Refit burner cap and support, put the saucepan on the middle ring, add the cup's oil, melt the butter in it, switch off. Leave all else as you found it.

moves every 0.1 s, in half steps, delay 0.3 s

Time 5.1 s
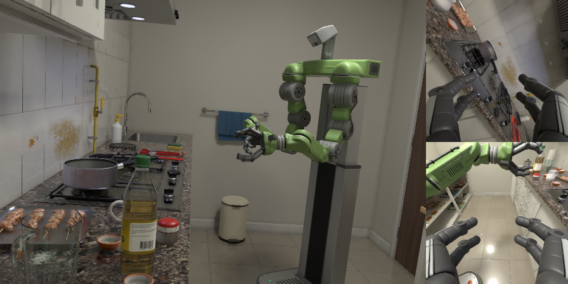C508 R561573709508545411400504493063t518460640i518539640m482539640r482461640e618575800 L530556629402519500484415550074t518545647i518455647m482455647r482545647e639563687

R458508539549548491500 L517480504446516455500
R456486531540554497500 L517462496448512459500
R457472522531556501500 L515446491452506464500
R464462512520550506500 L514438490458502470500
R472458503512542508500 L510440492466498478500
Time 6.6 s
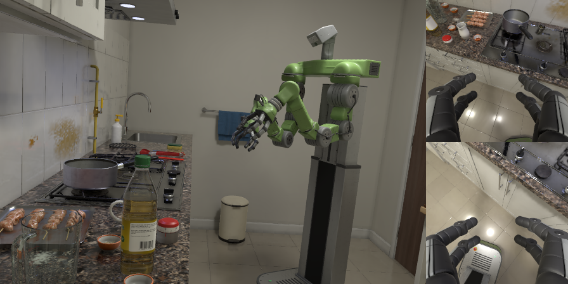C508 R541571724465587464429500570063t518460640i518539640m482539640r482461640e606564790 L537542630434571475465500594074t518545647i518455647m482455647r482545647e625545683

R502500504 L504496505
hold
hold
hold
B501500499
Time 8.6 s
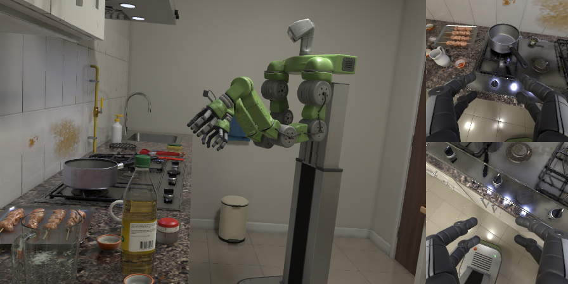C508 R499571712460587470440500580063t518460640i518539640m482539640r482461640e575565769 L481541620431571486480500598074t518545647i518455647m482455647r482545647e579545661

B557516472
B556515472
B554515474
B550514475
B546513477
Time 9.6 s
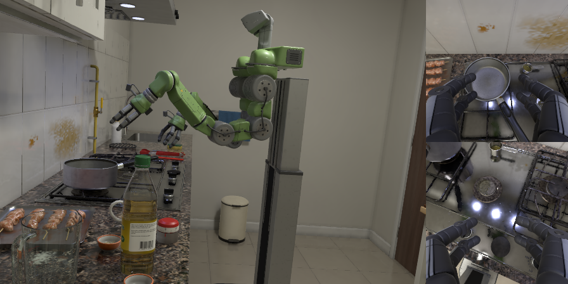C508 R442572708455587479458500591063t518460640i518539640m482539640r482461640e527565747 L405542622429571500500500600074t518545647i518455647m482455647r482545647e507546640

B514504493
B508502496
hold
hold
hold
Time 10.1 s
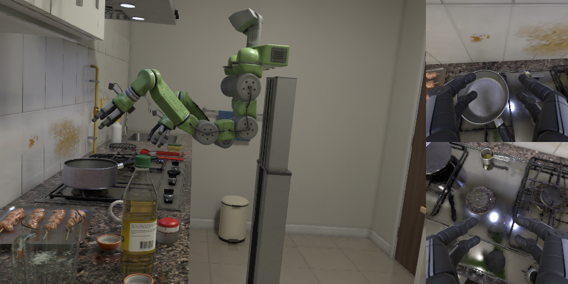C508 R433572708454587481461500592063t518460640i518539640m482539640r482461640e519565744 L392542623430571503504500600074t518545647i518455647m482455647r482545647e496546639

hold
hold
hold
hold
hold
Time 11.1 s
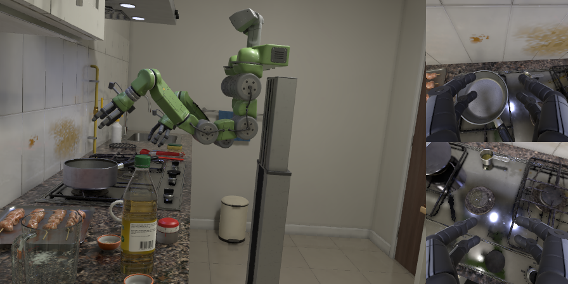C508 R433572708454587481461500592063t518460640i518539640m482539640r482461640e518565744 L393541624429571503504500600074t518545647i518455647m482455647r482545647e495545638

R536534511508500481500
R548546514510500473500
R554550516512500470500
R555552519512500470500
R553554518512500470500
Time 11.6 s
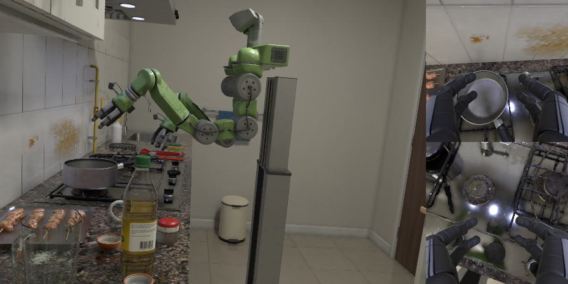C508 R439577710464592485461500592063t518460640i518539640m482539640r482461640e520564745 L393541624429571503504500600074t518545647i518455647m482455647r482545647e495545638

R554554516514500468500
R548554514511500472500
R537550512510500478500
R525548509506500487500
R514546504502500494500
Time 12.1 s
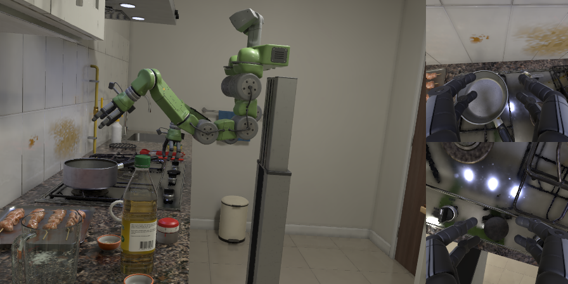C508 R455594715493600497461500592063t518460640i518539640m482539640r482461640e525559747 L393541624429571503504500600074t518545647i518455647m482455647r482545647e495545638

R506538502
R502528501
R502520501
R502518501
R503512499
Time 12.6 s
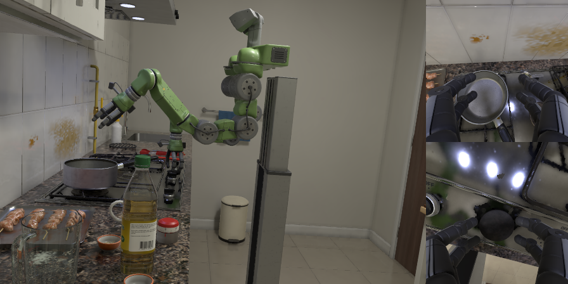C508 R458605716500600500461500592063t518460640i518539640m482539640r482461640e526561747 L393541624429571503504500600074t518545647i518455647m482455647r482545647e495545638

R502504501
R502504501500500500500i500501501m500501501
Rr500499501
hold
hold
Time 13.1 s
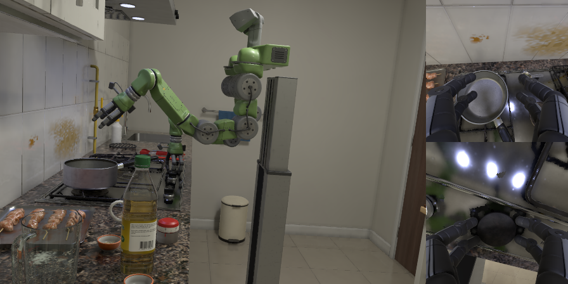C508 R458608716500600500461500592062t518460640i518539640m482539640r482461640e526563748 L393541624429571503504500600074t518545647i518455647m482455647r482545647e495545638

R502506501t500501500i500500499m500500499r500500499
Rt500505494i500496493m500496493r500504493
Rt500506493
Ri500495493m500495493r500503495
Rt500502500i500498500m500497500r500503500
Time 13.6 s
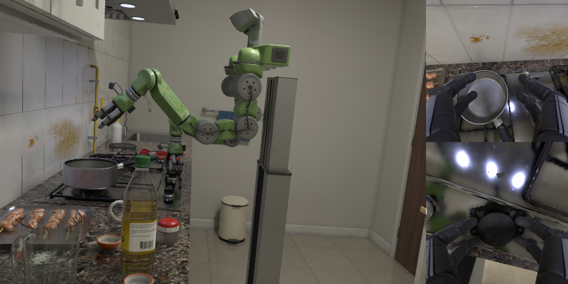C508 R458608716500600500461500592060t518462639i518537638m482537638r482462638e526563748 L393541624429571503504500600074t518545647i518455647m482455647r482545647e495545638

Rt500506504i500489500m500488500r500513499
Rt500508503i500486499m500485499r500516498
Ri500488498m500487498r500514497
Ri500490498m500489498r500511498
Ri500489497m500488497r500513497
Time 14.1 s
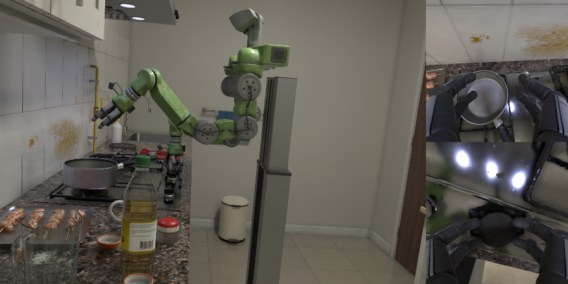C508 R458608716500600500461500592051t518466638i518533635m482534635r482466635e527563748 L393541624429571503504500600074t518545647i518455647m482455647r482545647e495545638

Rt500508498i500488497m500487497r500514497
Rt500509497i500486496m500485496r500515496
R504494501
R504482501t500511497i500484496m500483495r500517495
R498464499500498500500
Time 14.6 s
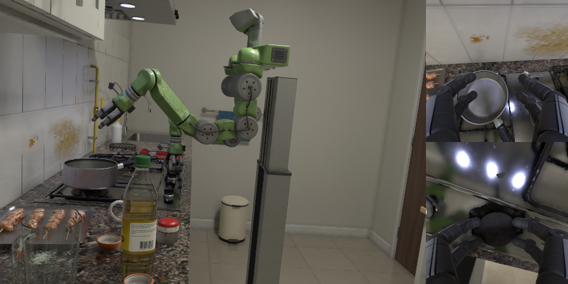C508 R458608716500600500461500592051t519466639i518533635m482534636r482466636e526563748 L393541624429571503504500600074t518545647i518455647m482455647r482545647e495545638

R493448496500496500500t500511497i500483495m500482495r500520494
R479456484500488500500t499512496i500482494m500481494r500521493
R464474472500476500500t499513495i500481493r500522492
R453488462500468500500t499514495i500480493m500480493r500523492
R448494459500466500500i500479492m500479492r500524491
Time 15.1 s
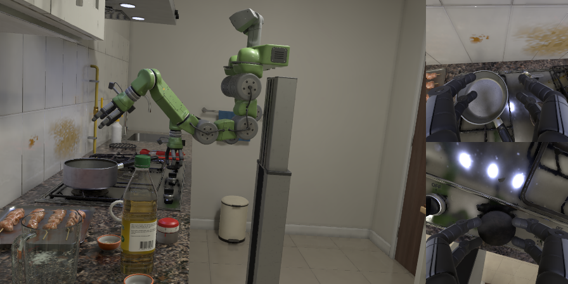C508 R456599715500600500457500590049t519467638i518532636m482533636r482466636e523558746 L393541624429571503504500600074t518545647i518455647m482455647r482545647e495545638

R446498458500466500500t500515494i500478492m500478492r500525491
R448498459499466502500t500516493i500477491m500477491r500526490
R450496460499466502500
R450496460499464502500
R450498460499464502500
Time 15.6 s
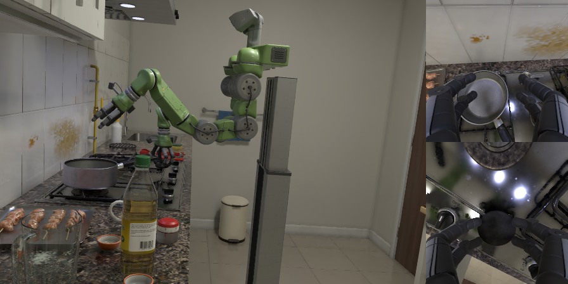C508 R442598703501600500432500573049t519467638i518532636m482533636r482466636e507557737 L393541623429571503504500600074t518545647i518455647m482455647r482545647e495545639

R449498462499466502500
R449498462499466502500
R449498462499466502500
R450496460499466502500
R448496459498466503500e451464468 Le498502499
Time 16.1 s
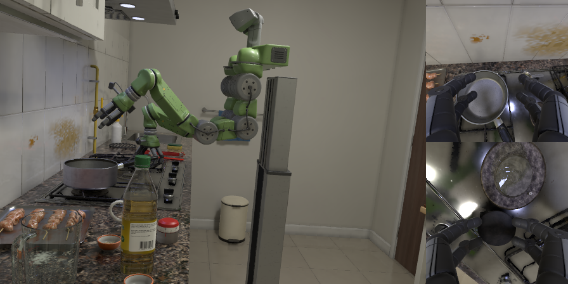C508 R427598692501600501411501546049t519468638i518532636m482533636r482466636e492554728 L393541623429571503504500600074t518545647i518455647m482455647r482545647e495545639

R451500461498468503500
R457504467499470502500
R471516479499480502500
R487530491498490503500
R497528501
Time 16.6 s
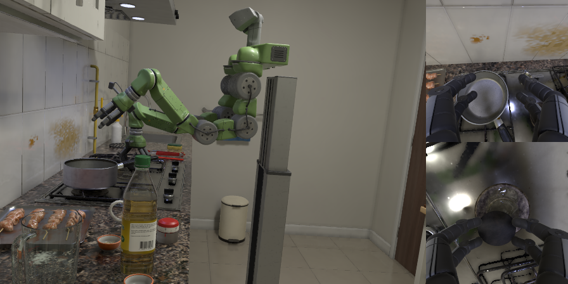C508 R413598681501600501401501517049t519468638i518532636m482533636r482466636e479546719 L393541623429571503504500600074t518545647i518455647m482455647r482545647e495546638

R502510504499500502500
hold
R503498502t499516493i501477491m501477492r501525490
hold
hold
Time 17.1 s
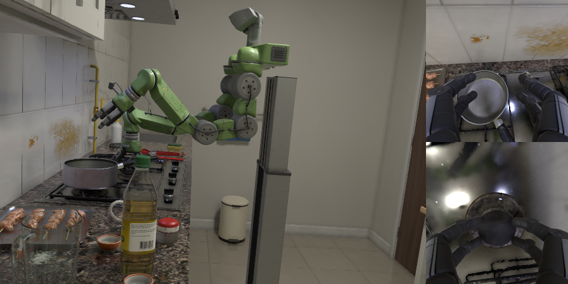C508 R411603680500600500401500513049t519468638i518532636m482533636r482466636e478547719 L393541623429571503504500600074t518545647i518455647m482455647r482545647e495546638

hold
R502496504
hold
hold
hold
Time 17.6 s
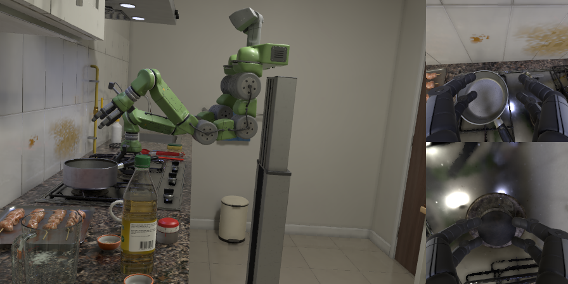C508 R411603680500600500401500513049t519468638i518532636m482533636r482466636e478547719 L393541623429571503504500600074t518545647i518455647m482455647r482545647e495546638

hold
R501504498
R499510497
R500512500t499517492i501477491m501477492r501525490
R503514502i501477492m501477493r501525491
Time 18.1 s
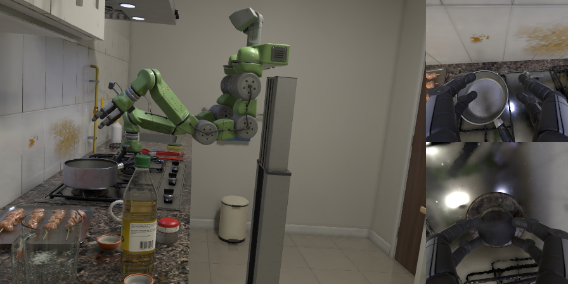C508 R411603680500600500401500513049t519468638i518532636m482533636r482466636e478547719 L393541623429571503504500600074t518545647i518455647m482455647r482545647e495546638

Ri501477492m501477493r501525491
Ri501477492m501477492r501525491
Ri501476491m501476492r501524491
R504514505i501476491m501476491r501524491
Ri501476491m501476491r501524491
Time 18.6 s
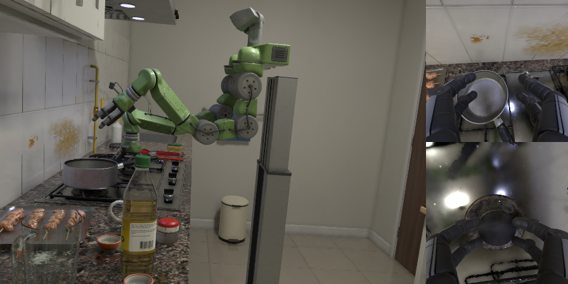C508 R410604679500600500401500513049t519468637i518533636m482533636r482467636e477547718 L393541623429571503504500600074t518545647i518455647m482455647r482545647e495546638

R504514505i501476491m501476491r501524491
R501514503i501476491m501476491r501524491
Ri501476491m501476491r501524491
R504514501i501476491m501476491r501524491
R509514501i501476491m501476492r501524492
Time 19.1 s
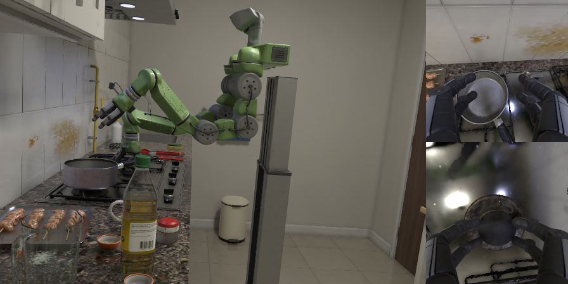C508 R410604679500600500401500513049t519468637i518533636m482533636r482467636e477547718 L393541623429571503504500600074t518545647i518455647m482455647r482545647e495546638

R511514502i501476491m501476492r501524492
R511514505i501476491m501476492r501524492
R512514508i502476491m502476492r502524492
R510514511i502476491m502476492r502524492
R505514510i502476491m502476492r502524492
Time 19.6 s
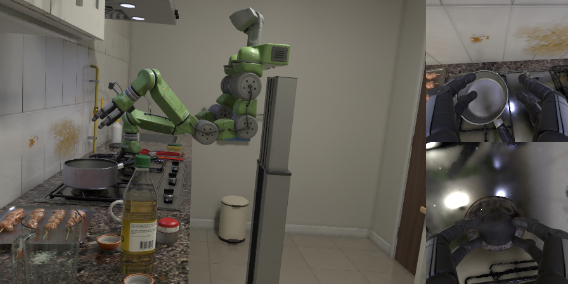C508 R410604679500600500401500513049t519468637i518533636m482533636r482467636e477547718 L393541623429571503504500600074t518545647i518455647m482455647r482545647e495546638

R502514508i502476491m502476492r502524492
R500514507i502476491m502476492r502524492
R499514504i502476491m502476492r502524492
R499514502i502476491m502476492r502524492
Ri502476491m502476492r502524492
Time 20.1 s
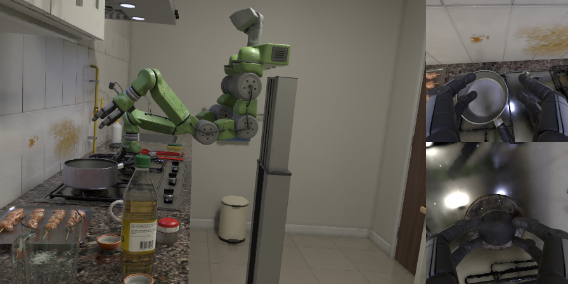C508 R410604679500600500401500513049t519468637i518533636m482533636r482466636e477547718 L393541623429571503504500600074t518545647i518455647m482455647r482545647e495546638

R504514501i502476491m502476492r502524492
R508514503i502476491m502476492r502524492
R510514507i502476491m502476492r502524492
Ri502476491m502476492r502524492
Ri502476491m502476492r502524492
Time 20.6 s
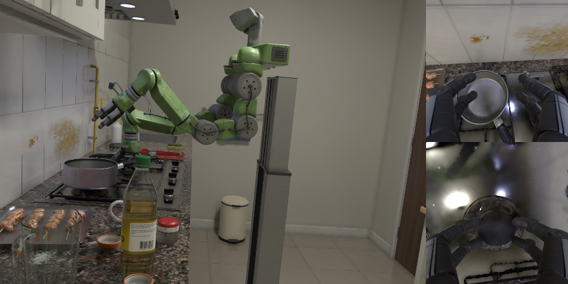C508 R410604679500600500401500513049t519468637i518533636m482533636r482467636e476546718 L393541624429571503504500600074t518545647i518455647m482455647r482545647e494546638

Ri502476491m502476491r502524492
Ri502476491m502476491r502524492
Rt499516494i502480493m502480493r502520493
Rt499512498i502482495m502482495r502518496
Rt499502505i501493506m501494506r501506506
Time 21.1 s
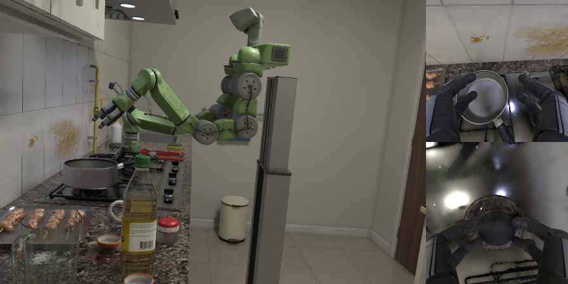C508 R410604679500600500401500513049t519468637i518533636m482533636r482467636e477547718 L393541623429571503504500600074t518545647i518455647m482455647r482545647e495546638

Rt500483511i501518513m501517513r501483513
Rt500463509i500535510m500534510r500466510
Ri500538504m500537504r500463504
Rt500480499
Rt500491499i500511498m500511498r500489498
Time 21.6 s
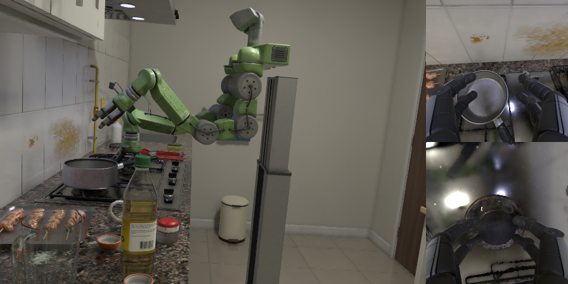C508 R411606679500600500401500513083t518450648i518549648m482550648r482451648e477548718 L393541623429571503504500600074t518545647i518455647m482455647r482545647e495546638

Rt500494499
hold
Rt500497499
Rt500500499
Rt500501500
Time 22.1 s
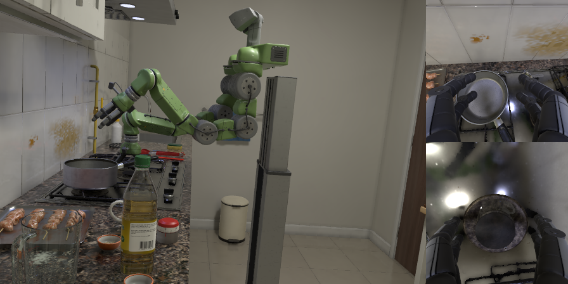C508 R411606679500600500401500513126t518427647i518574647m482574647r482427647e477548718 L393541623429571503504500600074t518545647i518455647m482455647r482545647e495546638

Rt500501500
hold
hold
hold
hold
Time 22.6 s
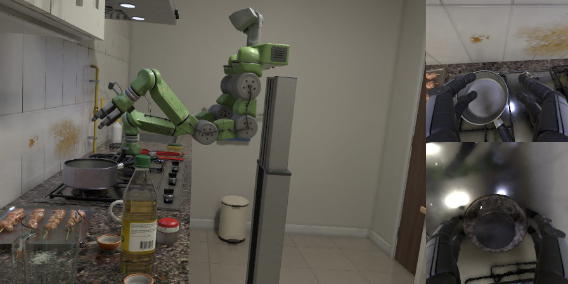C508 R410606679500600500401500513126t518426646i518574647m482574647r482426647e477548718 L393541623429571503504500600074t518545647i518455647m482455647r482545647e495546638

hold
hold
Rt500501500m500499500r500501500
R503492502t500507500i500494500m500494500r500506500
R504486501t500512500i500488500m500489500r500512500
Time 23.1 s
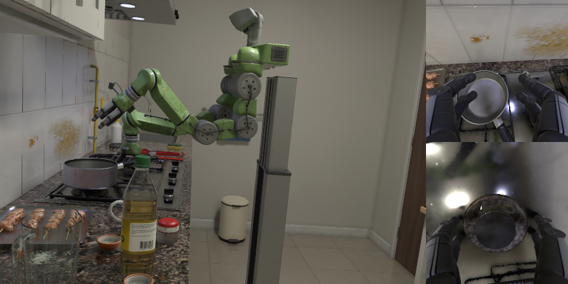C508 R411606679500600500401500513126t518426646i518574647m482574647r482426647e477548718 L393541623429571503504500600074t518545647i518455647m482455647r482545647e495546638

R504488501t500511500m500489499r500511500
Rt500508500i500490499m500490499r500511500
Rt500506500i500490499m500490499r500511499
Rt500505500i500490500m500488500r500511500
Rt500505500i500488500m500488500r500512500
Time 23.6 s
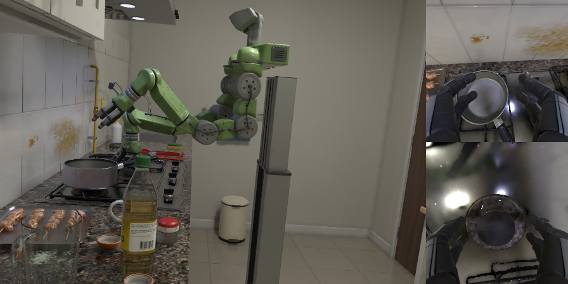C508 R411604679500600500401500513107t518439647i518562647m482562647r482439647e477547718 L393541623429571503504500600074t518545647i518455647m482455647r482545647e495546638

Rt500507500i500488500m500488500r500511500
Rt500508500i500495500m500495500r500505500
Rt500508500i500494500m500492500r500507500
Rt500508500i500490500m500489500r500511500
Rt500509500i500489500
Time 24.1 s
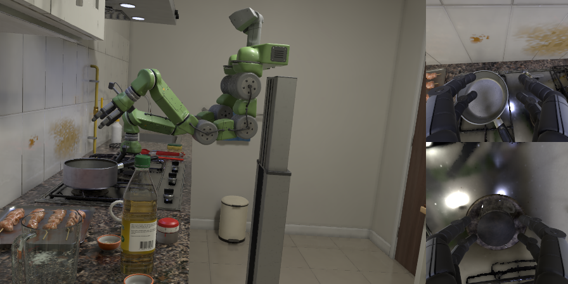C508 R411604679500600500401500513080t518448647i518545647m482545646r482456647e477547718 L393541623429571503504500600074t518545647i518455647m482455647r482545647e495546638

Rt500509500i500495500m500495500r500505500
Rt500502500m500499500r500501500
Rt500501499i500495499m500494499r500507499
Rt500504499i500489498m500487498r500513498
Rt500509498i500484496m500482496r500519496
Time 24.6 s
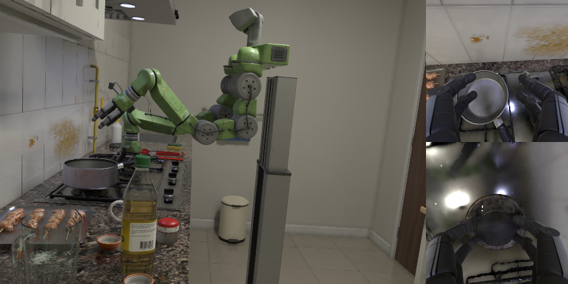C508 R411604679500600500401500513058t518462647i518536647m482536647r482463647e477547718 L393541623429571503504500600074t518545647i518455647m482455647r482545647e495546638

Rt500508499i500485497
Rr500519496
hold
hold
R502494504
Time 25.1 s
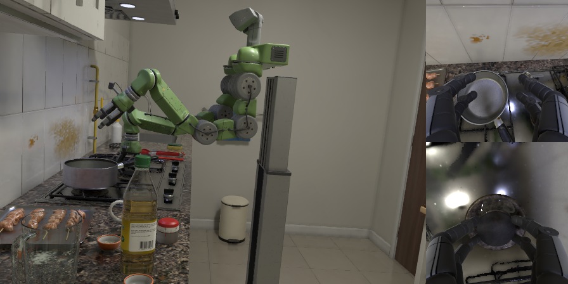C508 R411604679500600500401500513052t518464646i518532646m482533646r482463647e477547718 L393541623429571503504500600074t518545647i518455647m482455647r482545647e495546638

R504492505
hold
R502496504
hold
hold
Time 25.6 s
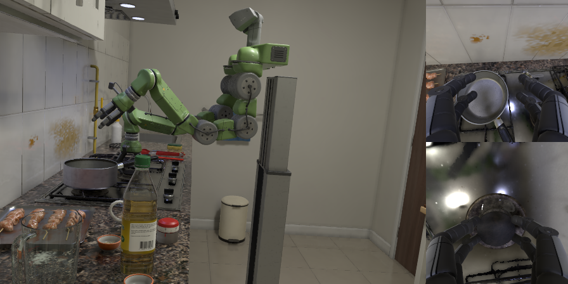C508 R411603680500600500401500513052t519464646i518532646m482533646r482463646e478547718 L393541623429571503504500600074t518545647i518455647m482455647r482545647e495546638

R501500503
R501502503
R501504503
R502504501t500505499i500490498m500488498r500514497
Rt500502500i500497500m500496500r500505500
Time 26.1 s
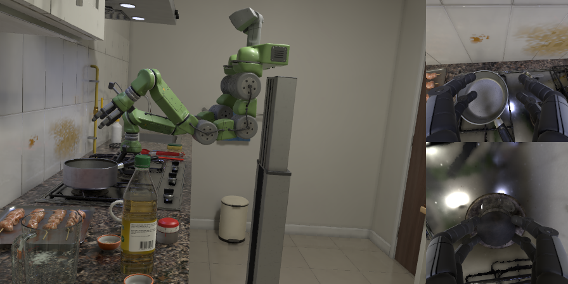C508 R411604680500600500401500513052t519464646i518532646m482533646r482463646e478547719 L393541623429571503504500600074t518545647i518455647m482455647r482545647e495546638

R503500502t500499500i500501500m500501500r500499500
Rt500499500i500501500m500501500r500499500
Rt500498500i500502500m500502500r500499500
Rt500497500i500502500m500502500r500498500
Rt500494500i500507500m500507500r500495500
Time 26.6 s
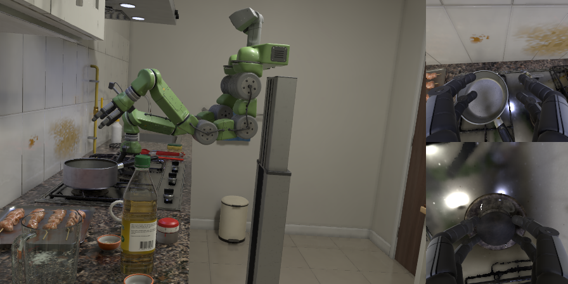C508 R411604680500600500401500513055t519463646i518534646m482535646r482462647e477547719 L393541623429571503504500600074t518545647i518455647m482455647r482545647e495546638

Rt500489500i500513500m500512500r500489500
Ri500514500m500513500r500490500
hold
Ri500505500
Rt500499501
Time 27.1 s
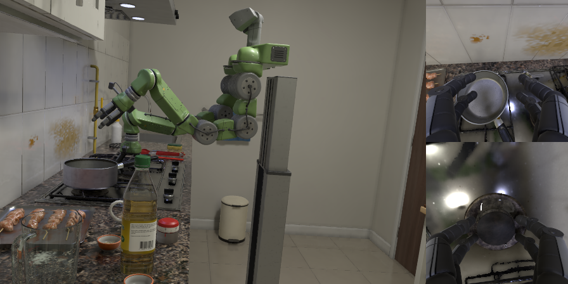C508 R411604680500600500401500513074t519453646i518543646m482544647r482454647e477547719 L393541623429571503504500600074t518545647i518455647m482455647r482545647e495546638

hold
hold
hold
hold
hold
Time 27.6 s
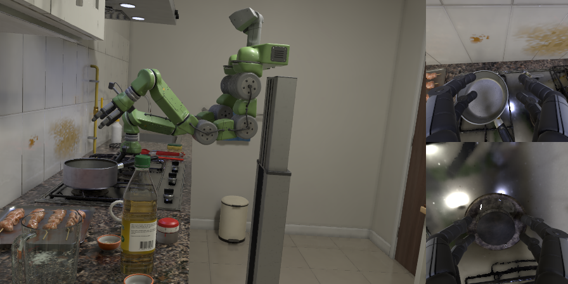C508 R411604680500600500401500513085t519449647i518550646m482550646r482450647e477547719 L393541623429571503504500600074t518545647i518455647m482455647r482545647e495546638

hold
hold
hold
hold
hold
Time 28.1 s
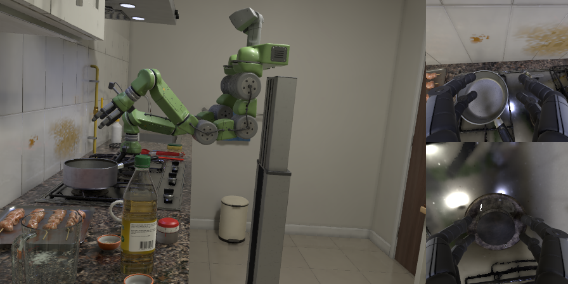C508 R411604680500600500401500513085t519449647i518550646m482550646r482450647e477547719 L393541623429571503504500600074t518545647i518455647m482455647r482545647e495546638

hold
R503474502t500499500i500501500m500502500r500499500
R502448504t500494500i500507500m500507500r500493500
R501428506t500488500i500512500m500512500r500488500
R498422513t500486500i500516500m500516500r500484500
